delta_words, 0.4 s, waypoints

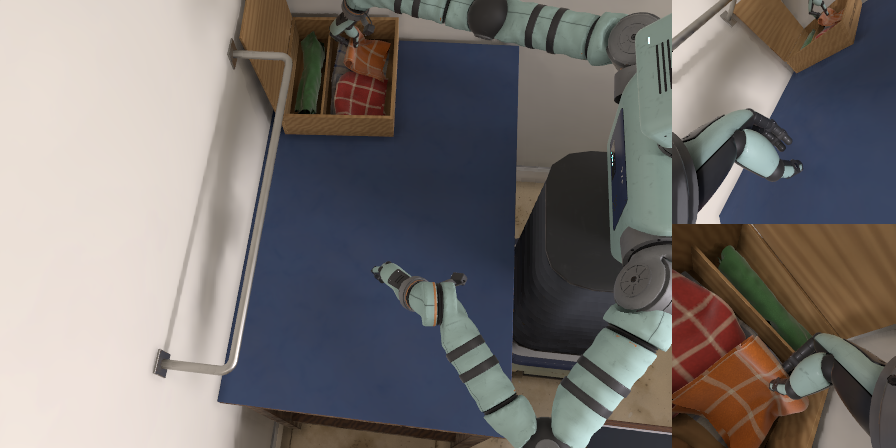R -79 1283 1019, 28 96 0, -95 28 11, 0, tips 11 29 105, 14 41 105, 3 43 104. L 3 1242 379, -10 99 9, 73 14 -67, 24, tips 13 -21 105, 18 -58 105, 3 -58 105. Base. Camera 1364, -8 92 38, 100 9 0

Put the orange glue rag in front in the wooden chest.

R left 7 down 15 tipaway 1 tipleft 4 close 1t503517494i502491496m500497498 L right 0 open 1t500500500i500500499 B500500500
